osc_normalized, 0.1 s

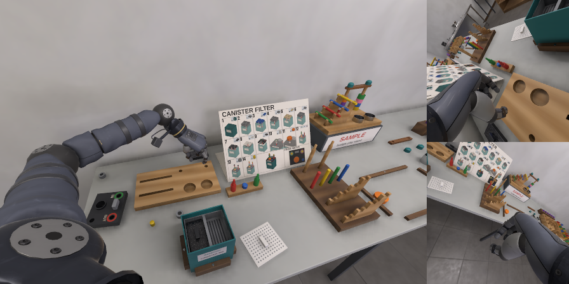R 385 -370 292, 0 0 -100, 85 52 0, 5, tips 15 32 125, 15 61 126, 7 44 74, -10 40 66, -21 39 60. L 527 385 120, 13 4 -99, -31 95 0, 23, tips 15 -21 125, 15 -73 126, 6 -43 74, -10 -41 66, -21 -39 59. Base. Head 33 39. Camera 122 47 629, 66 43 -62, 54 -84 0

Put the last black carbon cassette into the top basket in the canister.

[0.000, 0.000, 0.000, 0.000, 0.000, 0.000, 0.89, 0.000, 0.000, 0.000, 0.000, 0.000, 0.000, 0.000, 0.000, 0.000, 0.000, 0.000, 0.000, 0.000, 0.000, 0.000, 0.110, 0.079, -0.026, 0.007, -0.010, 0.134, 0.54, 0.000, 0.000, 0.000, 0.000, 0.000, 0.000, 0.000, 0.000, 0.000, 0.000, 0.000, 0.000, 0.000, 0.000, 0.000, 0.000, 0.000, 0.000, 0.000, 0.000]
